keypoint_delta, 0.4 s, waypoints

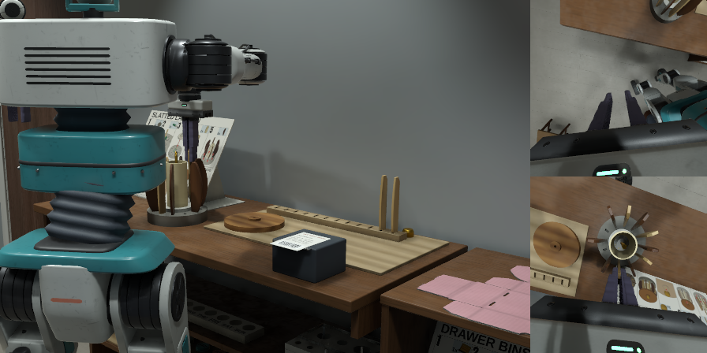R -212 313 1882, 0 100 0, -83 0 56, 5. L -613 174 1658, 0 100 0, 92 0 -39, 30. Base. Camera 482, 0 19 98, 100 0 0

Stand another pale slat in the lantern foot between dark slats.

R500508500496501503505501497 L500500500 B500500500
